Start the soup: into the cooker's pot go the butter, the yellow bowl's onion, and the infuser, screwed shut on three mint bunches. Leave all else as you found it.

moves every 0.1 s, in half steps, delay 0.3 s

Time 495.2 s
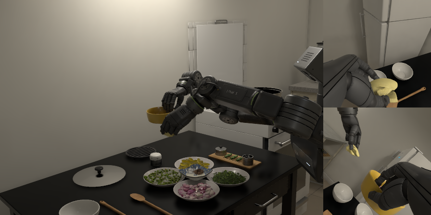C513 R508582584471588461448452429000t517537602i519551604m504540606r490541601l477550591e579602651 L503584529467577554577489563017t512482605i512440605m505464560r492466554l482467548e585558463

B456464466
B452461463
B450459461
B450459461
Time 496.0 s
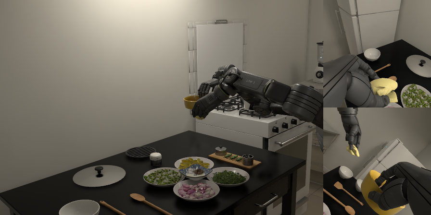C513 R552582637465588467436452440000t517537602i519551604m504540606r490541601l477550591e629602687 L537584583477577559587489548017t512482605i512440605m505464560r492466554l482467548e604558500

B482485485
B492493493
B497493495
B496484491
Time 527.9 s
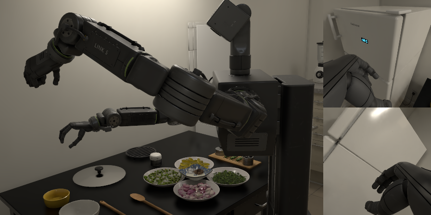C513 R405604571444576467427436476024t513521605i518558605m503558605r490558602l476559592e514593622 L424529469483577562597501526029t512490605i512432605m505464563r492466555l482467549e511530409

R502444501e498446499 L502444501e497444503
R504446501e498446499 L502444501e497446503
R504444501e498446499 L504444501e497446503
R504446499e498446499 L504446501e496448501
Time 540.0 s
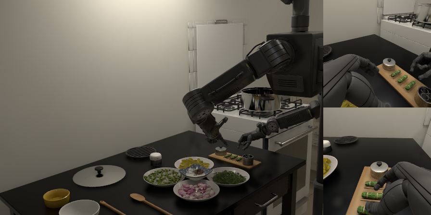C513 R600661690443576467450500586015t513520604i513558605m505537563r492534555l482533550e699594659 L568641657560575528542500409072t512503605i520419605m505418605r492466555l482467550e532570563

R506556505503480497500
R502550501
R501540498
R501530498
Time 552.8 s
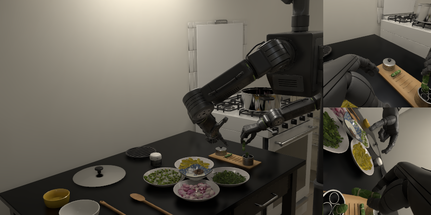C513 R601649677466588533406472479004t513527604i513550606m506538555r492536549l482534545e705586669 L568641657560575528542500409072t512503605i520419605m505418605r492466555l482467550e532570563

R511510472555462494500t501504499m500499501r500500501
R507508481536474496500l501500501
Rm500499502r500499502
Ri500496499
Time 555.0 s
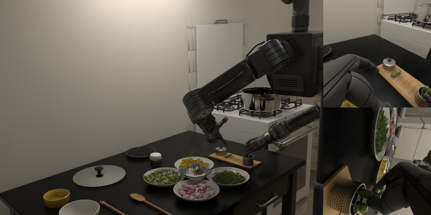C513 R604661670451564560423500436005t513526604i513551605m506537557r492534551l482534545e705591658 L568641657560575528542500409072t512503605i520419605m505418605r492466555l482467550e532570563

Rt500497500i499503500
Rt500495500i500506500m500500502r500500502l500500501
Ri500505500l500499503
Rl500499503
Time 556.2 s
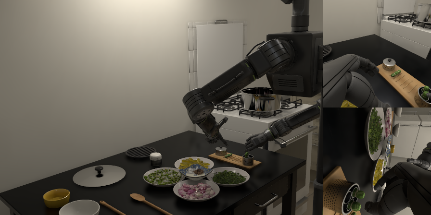C513 R605656670453566558420496440015t513520604i513559606m506536561r492534555l482533550e707589659 L568641657560575528542500409072t512503605i520419605m505418605r492466555l482467550e532570563

R471494565419562515500
R472496567419562515500
R472502567419562515500
R474508568419564515500
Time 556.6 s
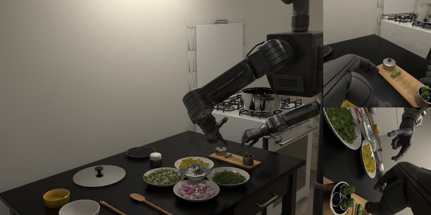C513 R602653677463583542408472473015t513520604i513559606m506536562r492533555l482533550e706589661 L568641657560575528542500409072t512503605i520419605m505418605r492466555l482467550e532570563

R474516568419564515500
R476522567419564515500
R476528567419564515500
R477532565420562513500
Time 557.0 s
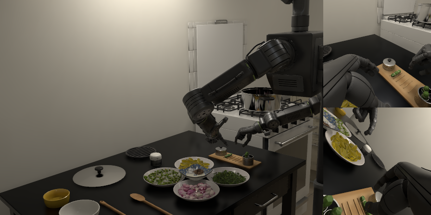C513 R597655688465593512410463523015t513520604i513559606m506536562r492533555l482533550e701591664 L568641657560575528542500409072t512503605i520419605m505418605r492466555l482467550e532570563

R477534563422560512500
R481532556432554511500
R484524544446544509500
R492516529464530506500
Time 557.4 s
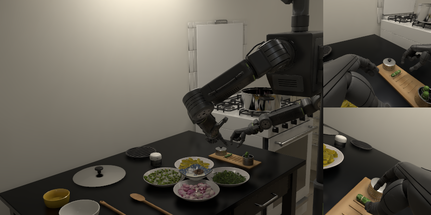C513 R593660698457588482429479567015t513520604i513559606m506536562r492533555l482533550e693593668 L568641657560575528542500409072t512503605i520419605m505418605r492466555l482467550e532570563

R496506514
hold
R502500499498502501500
hold
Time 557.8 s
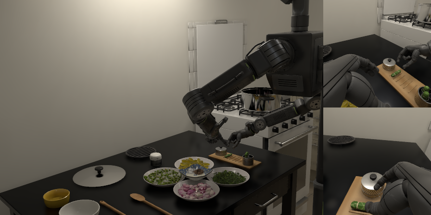C513 R590663705446578469448499586015t513520604i513559606m506536562r492533555l482533550e686594672 L568641657560575528542500409072t512503605i520419605m505418605r492466555l482467550e532570563

hold
hold
R496516495
R495532491502502499500
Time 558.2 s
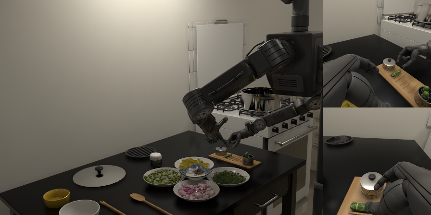C513 R590664705445577468450500586015t513520604i513559606m506536562r492533555l482533550e685594673 L568641657560575528542500409072t512503605i520419605m505418605r492466555l482467550e532570563

R493544490
R493546492500504500500
R496542495
R499534496
R501522498
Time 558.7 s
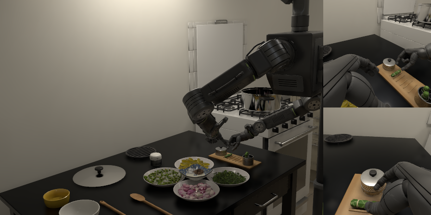C513 R589668705445578469450500587015t513520604i513559606m506536562r492533555l482533550e682595672 L568641657560575528542500409072t512503605i520419605m505418605r492466555l482467550e532570563

hold
hold
hold
hold
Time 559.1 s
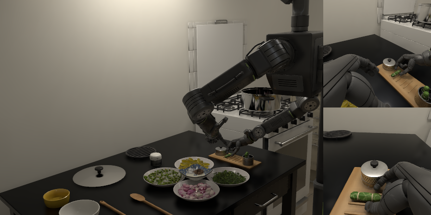C513 R588674704445577469451500587015t513520604i513559606m506536562r492533555l482533550e678596673 L568641657560575528542500409072t512503605i520419605m505418605r492466555l482467550e532570563

Rt500505500i500494500
hold
Ri500494500
Rt499504500i500494500
Rt499504500i500494500
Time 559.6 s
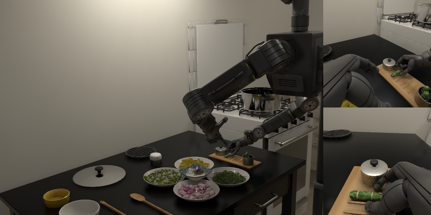C513 R588675704445577469451500587012t513522604i513556606m506536562r492533555l482533550e677596673 L568641657560575528542500409072t512503605i520419605m505418605r492466555l482467550e532570563

Rt500504500i501493500
Rt500503499i501495498
Rt501508497i502491496m500500498r500501498l501500498
R501486496502498499500t500507498i501493497m500500497r500500497
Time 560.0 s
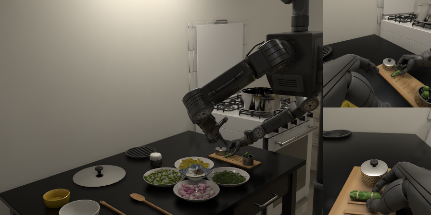C513 R588674704445577469451500587006t513525605i513551606m506536562r492533555l482533550e677596673 L568641657560575528542500409072t512503605i520419605m505418605r492466555l482467550e532570563

R502460493504496501500t500504499i501495498
R508438485518484505500m500500497r500500498l500500498
R519432472536466510500r500501498
R527434459555448515500i500496499l500501499
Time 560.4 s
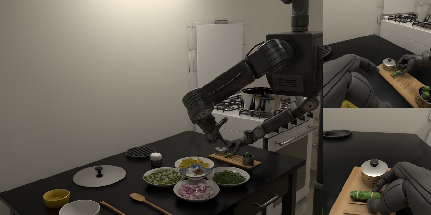C513 R588674704445578469451500587005t513526604i513550606m506537560r492534553l482533548e678596673 L568641657560575528542500409072t512503605i520419605m505418605r492466555l482467550e532570563

R533440449566436518500
R535444442573428520500t500506499i500495499l500501499
R538446439575426522500t501507498i501493498m500500499r500501499
R538448439575424522500i501492498m500500498r500501498l500500498
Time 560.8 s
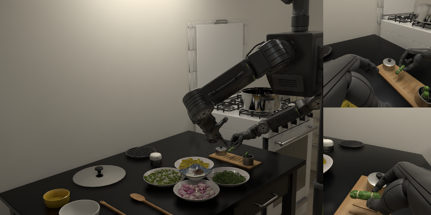C513 R591663700447581476436480574005t513526604i513550605m506537557r492534551l482533547e687593672 L568641657560575528542500409072t512503605i520419605m505418605r492466555l482467550e532570563

R538452439575424522500t501508498i502491498l500500498
R539460441577424521500m500501498r499500498
R538468443577424521500t500508498i501492497l500501499
R534478446577424519500
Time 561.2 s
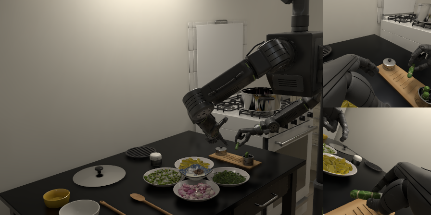C513 R597655691445583489418449527004t513526604i513549606m506537556r492535550l482534545e696585679 L568641657560575528542500409072t512503605i520419605m505418605r492466555l482467550e532570563

R533486451577424519500
R531494456577424519500
R531502457577422519500
R530506460575424520500
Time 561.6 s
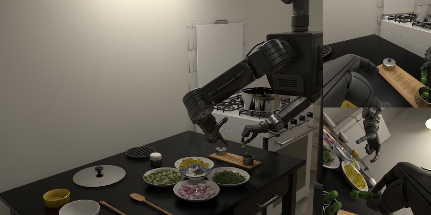C513 R603649683438578500426441467005t513526605i513549605m506538555r491535549l482535544e699578684 L568641657560575528542500409072t512503605i520419605m505418605r492466555l482467550e532570563

R529510462575424520500
R526510467566434518500
R519508473554446513500
R513504481536464508500
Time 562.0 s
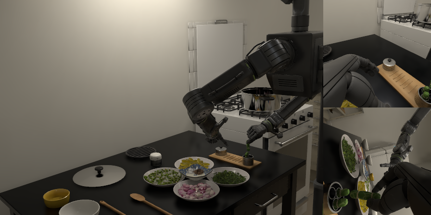C513 R607649676428570504457460419005t513526605i513549605m506538555r491535549l482535544e698574689 L568641657560575528542500409072t512503605i520419605m505418605r492466555l482467550e532570563

R507502490520480505500t500507498i501493498
Rt500505499i501496499
Rm500499501r500500501l501499501
Rm500499502
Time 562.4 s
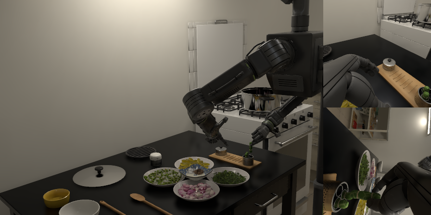C513 R610650672422563502485485402005t513526605i513549605m506538555r491535549l482535544e697572692 L568641657560575528542500409072t512503605i520419605m505418605r492466555l482467550e532570563

Rr500500502l500499502
R499500498
R499514496501500498500
R499528496501500496500
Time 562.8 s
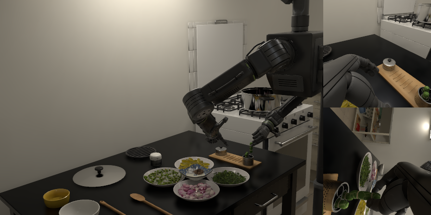C513 R610651672422562501488487402005t513526605i514549606m506537556r491535550l482534545e697572692 L568641657560575528542500409072t512503605i520419605m505418605r492466555l482467550e532570563

R499538496503500495500
R499538496
R499538498
R501538498
R501536498
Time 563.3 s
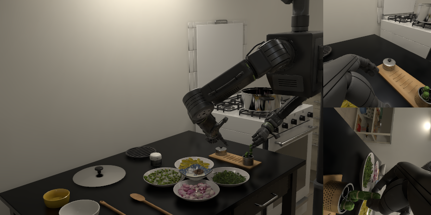C513 R610654672423564502487487402005t513526605i514549606m506537557r491535551l481534546e695574691 L568641657560575528542500409072t512503605i520419605m505418605r492466555l482467550e532570563

R501534498
hold
R501512498
hold
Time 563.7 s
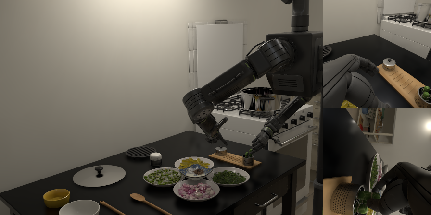C513 R610661672423564502487488402005t513526605i514549606m506537557r491535551l481534546e693578689 L568641657560575528542500409072t512503605i520419605m505418605r492466555l482467550e532570563

hold
hold
Rt500505499i500497499
Rt500502500i500499500
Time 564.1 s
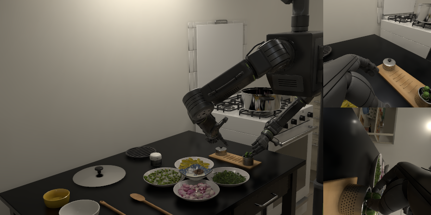C513 R610664672423564502487488402005t513526605i514549606m506537557r491535551l481534546e691580688 L568641657560575528542500409072t512503605i520419605m505418605r492466555l482467550e532570563

Rt500499500i500501500
Rt500498500i500501500
Rt500498500i500502500
Rt500497500i500502500
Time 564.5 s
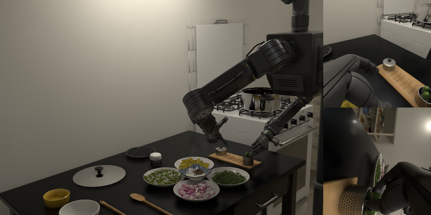C513 R610664672423564502487488402006t513525605i513550606m506537557r491535551l481534546e691580688 L568641657560575528542500409072t512503605i520419605m505418605r492466555l482467550e532570563

Rt500495500i500507500m500500501r500500501l500500501
Rt500496500m500499503r500500502
Rt500498500i499505500l500500501
Rm499500504r500500502l501500501
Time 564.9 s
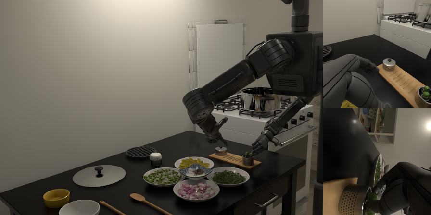C513 R610664672423564502487488402009t513523605i513552606m506537557r491535551l481534546e691580688 L568641657560575528542500409072t512503605i520419605m505418605r492466555l482467550e532570563

Rl501500501
Rr500500502l501500501
Rl500500501
Rm500500501l500500501
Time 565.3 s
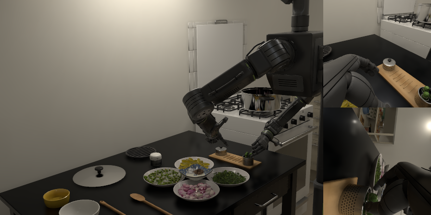C513 R610664672423564502487488402015t512520605i513558606m505536560r491535553l482533547e691580688 L568641657560575528542500409072t512503605i520419605m505418605r492466555l482467550e532570563

R502494499r500499501l500500501
R511476501499502498500
R512456507496506495500
R489446534488524481500
R455448565477544463500l501500501
R421458592468562449500
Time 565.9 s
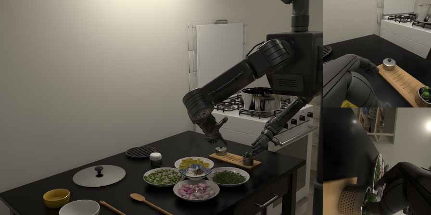C513 R610663672424564502487488402015t512520605i513558606m505536562r491534555l482533549e692579688 L568641657560575528542500409072t512503605i520419605m505418605r492466555l482467550e532570563

R402468606464572442500
R393478613463576438500l500499500
R392486615463576438500
R394492615465574437500
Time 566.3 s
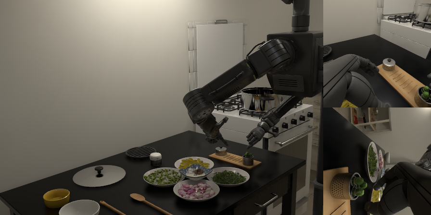C513 R605655681437577509465482408015t512520605i513558606m505536562r491534555l482533550e691572695 L569640657560575528542500409072t512503605i520419605m505418605r492466555l482467550e532570563

R400496613468572441500
R416496596475560451500
R436496573481546464500
R462496542489528478500
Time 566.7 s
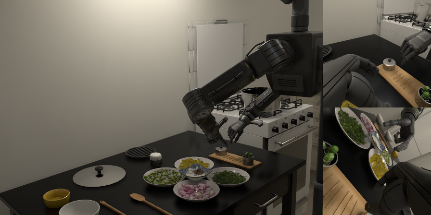C513 R589654699473596509425485436015t512520605i513558606m505536562r491534555l482533550e670564705 L568641658560575528542500409072t512503605i520419605m505418605r492466555l482467550e532570563

R482496518
hold
hold
hold
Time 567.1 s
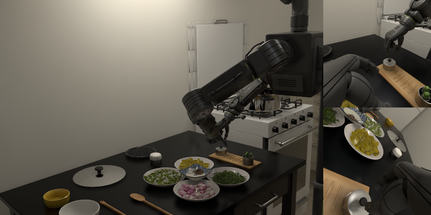C513 R578654713498600500408498461015t512520605i513558606m505536562r491534555l482532550e650559706 L568641657560575528542500409072t512503605i520419605m505418605r492466555l482467550e532570563

hold
hold
Re488494501
Re480486502
R501498498e473482502
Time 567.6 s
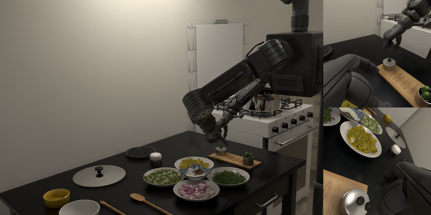C513 R577654714500600500407500463015t512520605i513558606m505536562r491534555l482532550e648559706 L568641657560575528542500409072t512503605i520419605m505418605r492466555l482467550e532570563

Re473482500
hold
hold
hold
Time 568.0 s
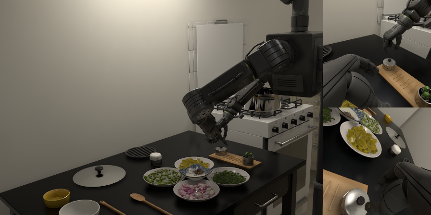C513 R577654713500600500407500463015t512520605i513558606m505536562r491534555l482532550e646557706 L568640657560575528542500409072t512503605i520419605m505418605r492466555l482467550e532570563

hold
hold
Ri500502500m500500501
Rt500493501i501509501m500501510
Rt500482501i501519501m499511528
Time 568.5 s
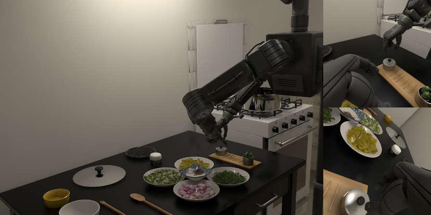C513 R577654713500600500407500463015t512520605i513558606m505536562r491534555l482532550e644555707 L568641657560575528542500409072t512503605i520419605m505418605r492466555l482467550e532570563

Rt500474499i504525499m498536540
Rt500476497i503520498m499546533
Ri506513497m501542516
Rm502525502
hold
